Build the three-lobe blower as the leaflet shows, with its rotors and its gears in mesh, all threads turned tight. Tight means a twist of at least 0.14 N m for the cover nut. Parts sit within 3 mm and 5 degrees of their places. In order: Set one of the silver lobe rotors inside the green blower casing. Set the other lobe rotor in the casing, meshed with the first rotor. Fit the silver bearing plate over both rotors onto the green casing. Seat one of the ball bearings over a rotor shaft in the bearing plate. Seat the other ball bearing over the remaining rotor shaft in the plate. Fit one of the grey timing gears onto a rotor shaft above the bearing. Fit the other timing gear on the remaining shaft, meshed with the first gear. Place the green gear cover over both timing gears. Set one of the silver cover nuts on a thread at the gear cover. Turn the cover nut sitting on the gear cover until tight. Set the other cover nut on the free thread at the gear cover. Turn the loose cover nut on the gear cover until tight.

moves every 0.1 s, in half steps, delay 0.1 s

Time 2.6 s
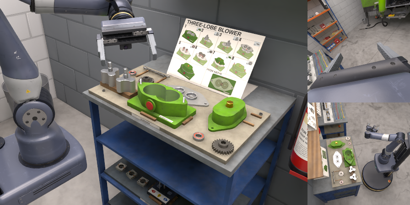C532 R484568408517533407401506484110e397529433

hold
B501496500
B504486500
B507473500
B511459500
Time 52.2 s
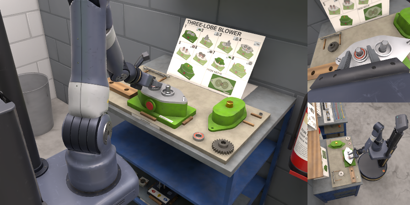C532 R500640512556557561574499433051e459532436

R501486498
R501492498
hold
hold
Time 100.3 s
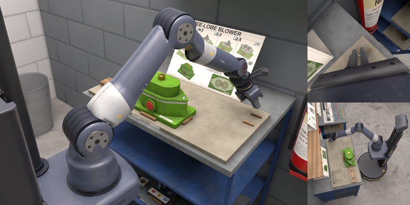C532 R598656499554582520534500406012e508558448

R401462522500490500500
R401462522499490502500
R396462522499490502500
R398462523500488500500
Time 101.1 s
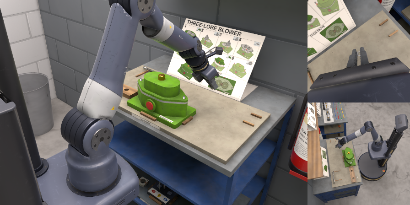C532 R554639509549582529550500413012e481538441

R397460525500484500500
R400462524501484503500
R398462523501484503500
R401462522499484502500
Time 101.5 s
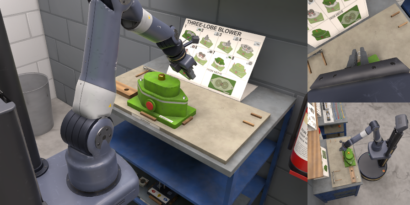C532 R535632514546582534559501419012e472534437

R397460525500482500500
R398462523502480501500
R401462522501480503500
R400462524499480502500
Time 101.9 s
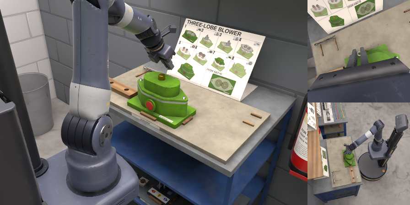C532 R513624519541582540569501428012e462531430

R404476524499480502500
R411492521502482501500
R428520515502484501500
R449544511500488500500
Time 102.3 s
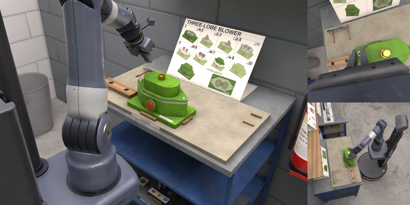C532 R491621525534582546579501439012e457530426

R472558509499494502500
R488554505
R498548499
R501534498
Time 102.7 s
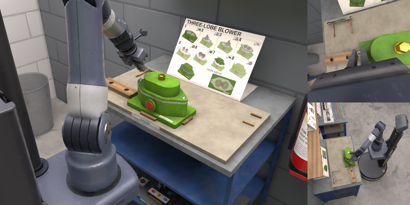C532 R487633526533583546581501441012e457531433

R501518498
hold
R499498497500498500500
hold
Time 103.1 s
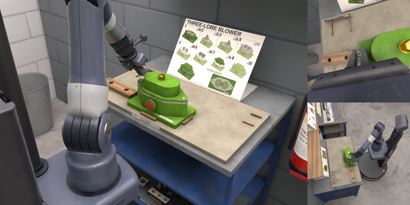C532 R487635526532583546581501441012e457532434

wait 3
R504500498
hold
R504500498
hold
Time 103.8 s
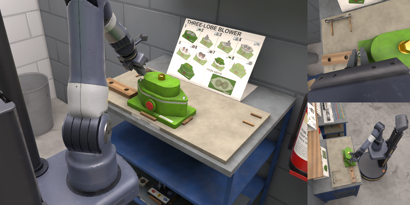C532 R487635526532583546581501442012e457532434

hold
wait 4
R499506497
R498514496500502500500
R498516496
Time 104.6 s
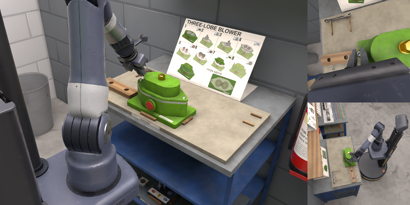C532 R487637526532583546581501441012e457532435

R499512497
R499510497
R501508498
R501504498
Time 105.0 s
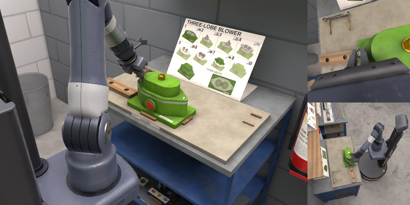C532 R487639526533583546581501441012e458532436

hold
hold
R501498498500500500510
R501498498500500500509
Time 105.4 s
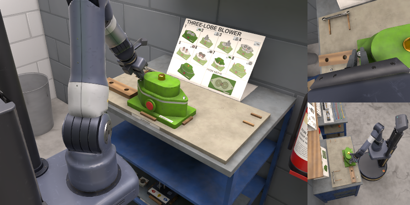C532 R487639526533583546581501441012e458532437

hold
hold
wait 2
R499488497
R499474497501504503500
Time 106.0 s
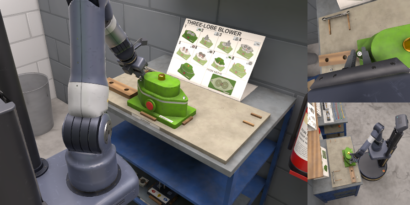C532 R487639526533583546581501441021e458532436

R502460497497520517500
R502456497492540533500
R499466495485558545500
R497482493479570550500
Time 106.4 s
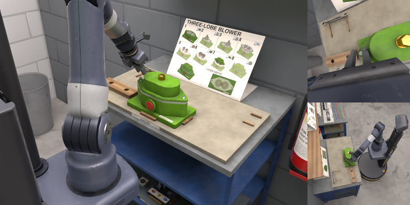C532 R487632525529587539570508429021e458531434

R497490493478578549500
R497494493476578544500
R497512493474570536500
R499532495477556526500
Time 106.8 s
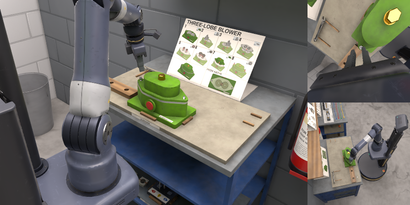C532 R486629524507599510510509401021e463536445

R500538496485534514500
R500528496
R499516497
R499504497502500501500
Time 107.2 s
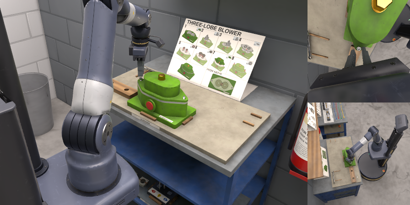C532 R486636524499600499489499401021e465539451

hold
hold
hold
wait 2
R501506498
